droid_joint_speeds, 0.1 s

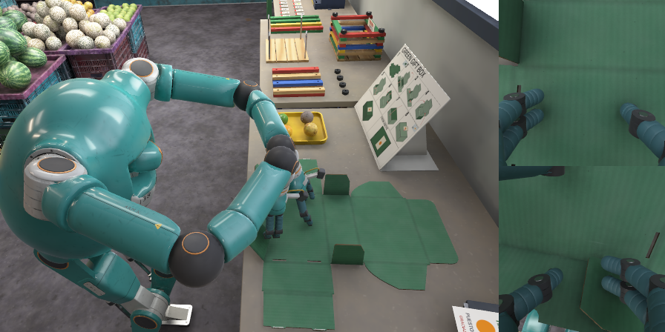R joints 98 46 -68 96 -87 87 -34, 477 -50 55, -13 11 -99, 24 -96 -14, 39, tips 0 -28 145, 12 28 147, -12 28 146. L joints 92 37 -65 92 -126 89 -16, 584 51 22, 35 6 -93, 4 -100 -5, 79, tips 0 49 145, 12 -47 147, -12 -48 147. Torso joints 403. Base. Camera 535 -711 790, -12 77 -63, 99 12 -4

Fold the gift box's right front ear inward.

[0.00, -0.03, -0.01, 0.01, -0.01, -0.01, 0.03, 0.70, 0.000, 0.000, 0.000, 0.000, 0.000, 0.000, 0.000, 0.000, 0.000, 0.00, 0.00, 0.00, 0.00, 0.00, 0.00, 0.00, 0.49, 0.000, 0.000, 0.000, 0.000, 0.000, 0.000, 0.000, 0.000, 0.000, 0.000, 0.000, 0.000, 0.00]
